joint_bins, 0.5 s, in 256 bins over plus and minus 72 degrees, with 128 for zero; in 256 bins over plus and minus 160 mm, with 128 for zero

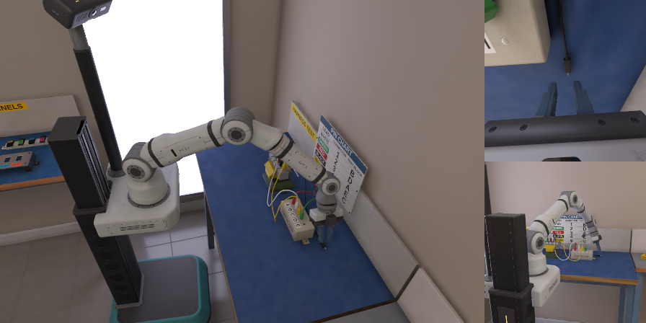R joints 16 56 73 -25 47 82, 704 -259 58, 3 -33 -94, 99 13 -2, 24. Torso joints 568. Base. Camera 274 -946 1047, 12 75 -64, 99 -15 2

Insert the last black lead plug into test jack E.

129 131 127 135 125 117 56 128 128 128 128
